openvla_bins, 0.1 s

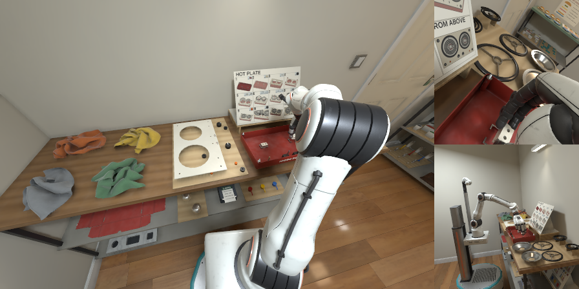R 447 -59 833, -4 66 75, 95 -20 23, 22, tips 21 44 176, 33 82 176, 8 93 178, -14 61 80, -31 59 72. Base. Head -5 45. Camera 621, 0 -71 -71

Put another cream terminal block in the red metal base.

129 130 132 136 120 127 14 128 128 128 128 128 128 129 127 127 128 128 128 128 128 128 128 128 128 128 128
